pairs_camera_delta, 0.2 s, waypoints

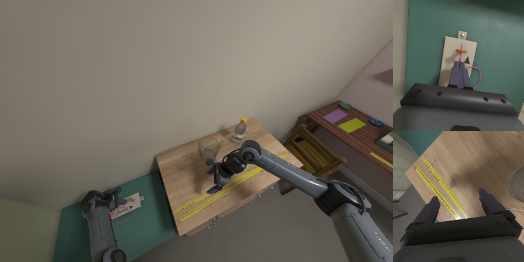R 70 263 679, -46 63 63, 6 -68 73, 94. L -451 442 814, 31 50 81, 42 69 -59, 1. Base. Camera 978, 0 -65 -76

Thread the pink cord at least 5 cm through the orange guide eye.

R: position x=+0 y=+0 z=+0 | L: position x=+16 y=+2 z=+14 rotation rx=+0.2 ry=-0.1 rz=+0.4 grip=-1 | base forward=+0 left=+0 turn_left=+0.0
